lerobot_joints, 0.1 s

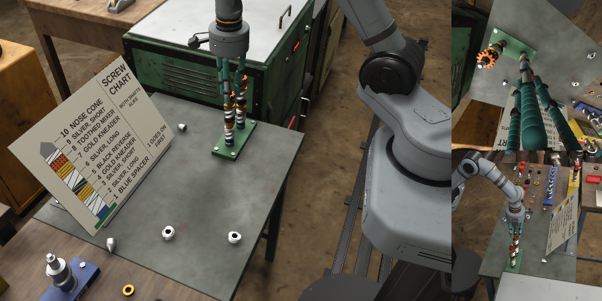R joints 51 -38 33 98 -15 57 86, 531 -209 214, 0 1 -100, -91 41 1, 31. Torso joints 820. Base. Camera 265 612 841, 23 -67 -70, -95 -32 -1
{"j1.pos": 51.3, "j2.pos": -38.1, "j3.pos": 33.4, "j4.pos": 98.2, "j5.pos": -14.8, "j6.pos": 56.8, "j7.pos": 85.9, "grip.pos": 24, "t1.pos": 819.9, "forward.pos": 0.0, "left.pos": 0.0, "turn_left.pos": 0.0}

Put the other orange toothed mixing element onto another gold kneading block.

{"j1.pos": 51.4, "j2.pos": -38.1, "j3.pos": 33.3, "j4.pos": 98.5, "j5.pos": -14.8, "j6.pos": 56.7, "j7.pos": 85.9, "grip.pos": 37, "t1.pos": 819.9, "forward.pos": 0.0, "left.pos": 0.0, "turn_left.pos": 0.0}
